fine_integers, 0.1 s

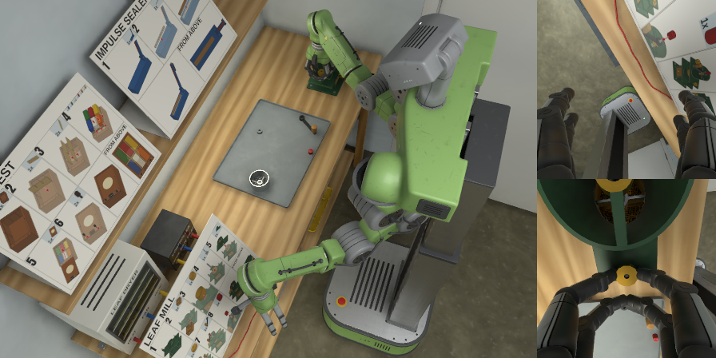R 448 -460 128, 0 1 -100, -99 12 0, 20, tips 19 -17 146, 18 18 146, -18 5 142, -18 -5 142. L 310 451 148, 0 0 -100, 82 -58 0, 126, tips 18 74 147, 18 -74 147, -18 -74 147, -18 74 147. Base. Camera 37 808 1580, 25 -46 -85, -93 -36 -8
44844,-46023,12785,-20831,23397,62,1951,1874,-1711,14577,1842,1840,14588,-1842,504,14150,-1842,-503,14174,31013,45067,14788,27872,14459,-20,12610,1842,7400,14657,1842,-7407,14654,-1842,-7407,14654,-1842,7408,14654,0,0,0

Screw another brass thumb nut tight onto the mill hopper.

44902,-46039,12810,-20318,23850,73,464,1873,725,13435,1842,-1712,12737,-1842,-1496,13050,-1842,1496,12974,31004,45088,14780,27879,14463,-16,12610,1843,7401,14657,1842,-7408,14653,-1842,-7408,14653,-1842,7409,14653,-12,-3,-2
